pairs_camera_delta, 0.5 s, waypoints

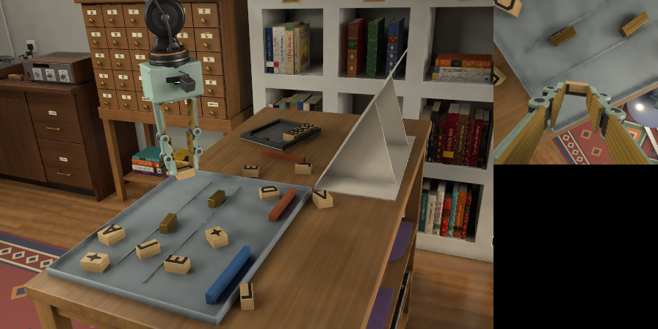R -155 -7 1135, 6 91 41, -88 24 -41, 41. Camera 533, -6 -91 -41

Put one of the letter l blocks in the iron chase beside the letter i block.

position x=+90 y=-56 z=+85 rotation rx=-2.0 ry=-34.9 rz=-15.1 grip=-4
